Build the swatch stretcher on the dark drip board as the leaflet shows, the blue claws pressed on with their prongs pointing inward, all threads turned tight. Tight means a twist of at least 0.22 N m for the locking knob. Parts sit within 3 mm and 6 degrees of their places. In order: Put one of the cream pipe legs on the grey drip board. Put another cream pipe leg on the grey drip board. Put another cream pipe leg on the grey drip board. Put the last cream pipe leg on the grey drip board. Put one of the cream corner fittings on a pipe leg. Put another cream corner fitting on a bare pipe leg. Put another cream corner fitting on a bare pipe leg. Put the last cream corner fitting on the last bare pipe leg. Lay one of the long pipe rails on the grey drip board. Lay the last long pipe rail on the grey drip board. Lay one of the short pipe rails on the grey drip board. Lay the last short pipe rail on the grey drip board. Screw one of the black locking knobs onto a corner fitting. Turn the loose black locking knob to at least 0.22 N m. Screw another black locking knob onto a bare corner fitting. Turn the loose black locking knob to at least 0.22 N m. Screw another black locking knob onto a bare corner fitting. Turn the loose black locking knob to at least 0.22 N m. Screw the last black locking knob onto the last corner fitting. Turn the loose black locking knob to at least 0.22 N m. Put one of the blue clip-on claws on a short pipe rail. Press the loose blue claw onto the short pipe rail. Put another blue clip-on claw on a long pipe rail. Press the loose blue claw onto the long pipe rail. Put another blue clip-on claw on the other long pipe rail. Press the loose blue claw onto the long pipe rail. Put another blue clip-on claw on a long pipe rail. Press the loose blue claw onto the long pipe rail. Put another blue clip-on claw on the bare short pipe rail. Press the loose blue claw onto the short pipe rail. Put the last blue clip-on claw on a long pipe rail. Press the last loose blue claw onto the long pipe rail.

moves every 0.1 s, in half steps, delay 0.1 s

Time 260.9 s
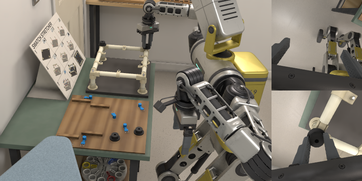C532 R522702683500600500407500463028e593647668 L543678463500600500488500599110e586651412

R500502500500622500500
R500502500500620500500
R500502500500620500500
R500502500500622500500e500498500
R500502500500622500500
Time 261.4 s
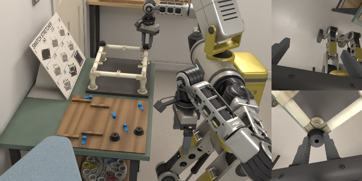C532 R523702683500600501426500567028e593647668 L543678463500600500488500599110e586651412

R500502500500620500500
R501502498500620500500e500500500
R500502500499622502500
R500502500499622502500
R500502500500622500500
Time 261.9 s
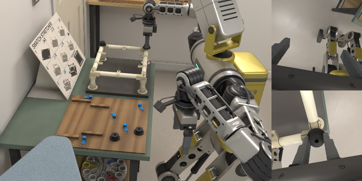C532 R523702683500600501527499596028e593646668 L543678463500600500488500599110e586651412

R498502499500622500500e500500500
R500502500499620502500
R500502500499620502500
R500502500500622500500
R498502499500622500500e497500501
